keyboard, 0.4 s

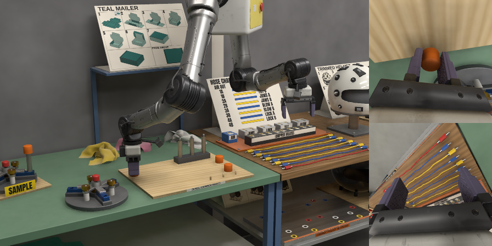R 423 451 1875, 6 100 3, -100 5 5, 94. L -198 625 1761, 0 100 0, 12 0 -99, 30. Base. Camera 672, 0 25 97, 100 2 0

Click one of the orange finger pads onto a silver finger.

L> d19 r32 w21 x30
